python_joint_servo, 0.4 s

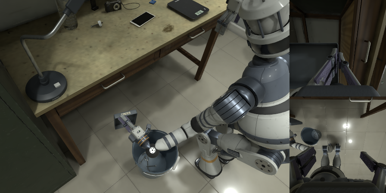R joints 164 27 102 98 131 111 -97, 336 -90 903, 0 0 -100, 0 -100 0, 120. L joints 51 -12 -99 87 84 77 167, 448 446 513, 99 5 14, -14 2 99, 2. Torso joints 219. Camera -13 736 1443, 43 -41 -81, -65 -76 4
right.servo_j([2.871, 0.477, 1.787, 1.714, 2.280, 1.940, -1.699])
right.gripper.move(0.120)
left.servo_j([0.895, -0.211, -1.726, 1.510, 1.471, 1.337, 2.908])
left.gripper.move(0.002)
torso.move(0.219)

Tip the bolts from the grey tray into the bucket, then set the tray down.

right.servo_j([2.870, 0.478, 1.787, 1.715, 2.279, 1.939, -1.699])
left.servo_j([1.246, -0.242, -1.420, 1.770, 0.969, 1.607, 3.013])
left.gripper.move(0.000)
